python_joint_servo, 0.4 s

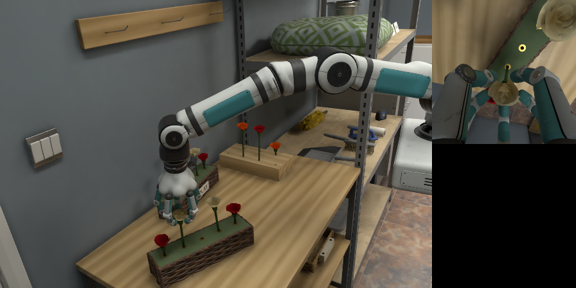R joints -37 66 45 -5 66 -93, 665 440 188, 9 -3 -100, -67 74 -8, 44, tips 0 -30 147, 27 -9 147, 17 24 147, -18 24 147, -29 -9 147. Torso joints 774. Base. Camera 144 1067 744, 48 -78 -40, -87 -49 -8
arm.servo_j([-0.652, 1.155, 0.780, -0.083, 1.150, -1.622])
arm.gripper.move(0.044)
arm.move_thumb(0.000, -0.030, 0.147)
arm.move_index(0.027, -0.009, 0.147)
arm.move_middle(0.017, 0.024, 0.147)
arm.move_ring(-0.018, 0.024, 0.147)
arm.move_little(-0.029, -0.009, 0.147)
torso.move(0.774)
base.move(0.000, 0.000, 0.000)

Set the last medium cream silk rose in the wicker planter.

arm.servo_j([-0.619, 1.045, 0.888, -0.082, 1.150, -1.638])
arm.gripper.move(0.060)
arm.move_thumb(0.000, -0.039, 0.147)
arm.move_index(0.037, -0.012, 0.147)
arm.move_middle(0.023, 0.031, 0.147)
arm.move_ring(-0.024, 0.032, 0.147)
arm.move_little(-0.037, -0.012, 0.147)
